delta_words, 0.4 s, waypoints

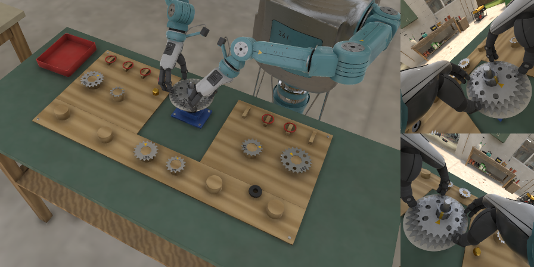R -63 842 873, 19 97 -13, -59 1 -81, 62, tips 15 8 124, 24 85 125, 6 85 125. L 22 843 794, -14 98 17, 75 -1 66, 62, tips 15 -8 124, 23 -85 125, 6 -85 125. Base. Camera 960, 1 79 62, 100 -2 0

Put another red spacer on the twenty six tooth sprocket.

R up 12 open 1t500500500i501500500m500500500 L right 1 up 13t500500500i500500500m500500500 B500500500
